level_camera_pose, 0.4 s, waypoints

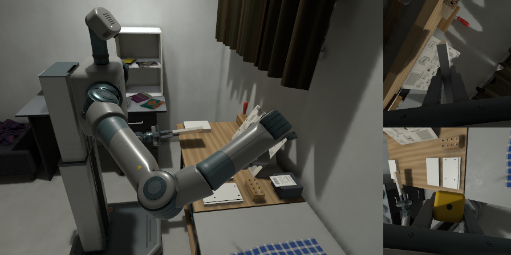R 208 516 683, -8 84 54, -1 54 -84, 42. L -62 823 1364, 98 -10 18, -19 -74 64, 16. Base. Camera 909, 2 50 87, 100 -4 0
R552629421492584554499554416042 L485706591598490518481426564016 B500500500

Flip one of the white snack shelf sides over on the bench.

R552629421492584554499554416032 L486702585597486520477476594000
